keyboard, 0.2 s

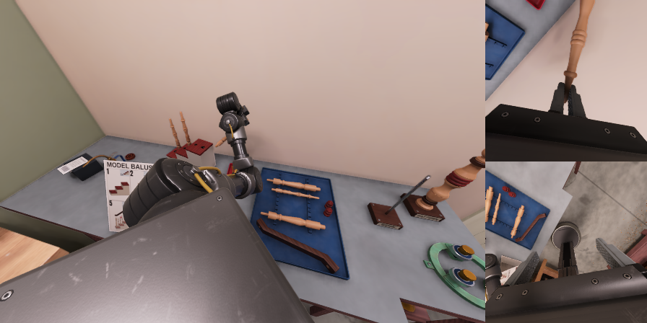R 395 193 20, 0 100 0, 50 0 -87, 110. L 16 406 746, 35 71 62, -42 -47 77, 9. Base. Head 60 42. Camera 758, 0 67 74, 100 0 0

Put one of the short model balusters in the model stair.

L> a36 r23 w20 i2 q2 l4 x9
